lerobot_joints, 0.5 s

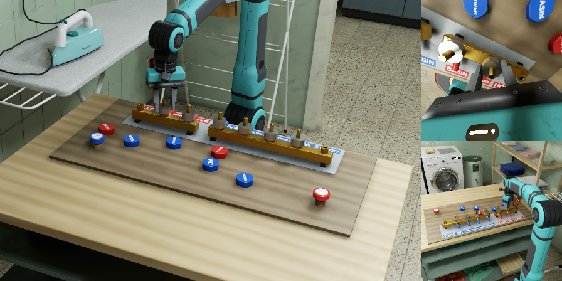R joints 2 -5 110 0 74 132, 600 -13 85, 0 0 -100, 73 -68 0, 39. Base. Camera 2171 1005 1004, -77 -42 -48, -50 86 6
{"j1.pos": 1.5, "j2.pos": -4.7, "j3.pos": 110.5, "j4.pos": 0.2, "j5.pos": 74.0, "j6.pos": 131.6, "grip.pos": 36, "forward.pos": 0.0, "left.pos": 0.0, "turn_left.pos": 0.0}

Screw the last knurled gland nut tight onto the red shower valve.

{"j1.pos": 1.5, "j2.pos": -4.6, "j3.pos": 110.5, "j4.pos": 0.1, "j5.pos": 74.0, "j6.pos": 167.6, "grip.pos": 27, "forward.pos": -0.1, "left.pos": 0.1, "turn_left.pos": 0.0}
